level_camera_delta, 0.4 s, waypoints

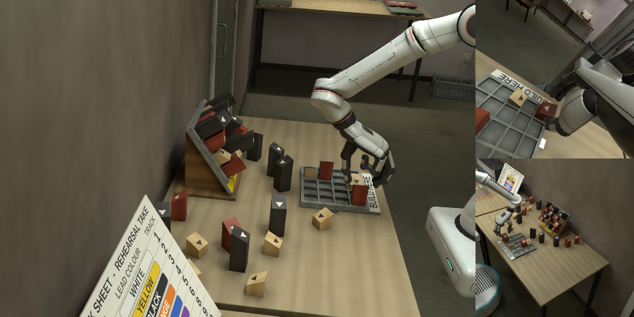R 408 711 1373, 1 100 3, 99 -1 -11, 59, tips 21 27 177, 34 106 178, 9 106 178, -14 58 83, -31 57 76. Base. Camera 814, 3 44 90, 100 -6 0

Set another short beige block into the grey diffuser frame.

R459474450500478500506t500497500i500503500m500503500r500499508l501499508 B500500500
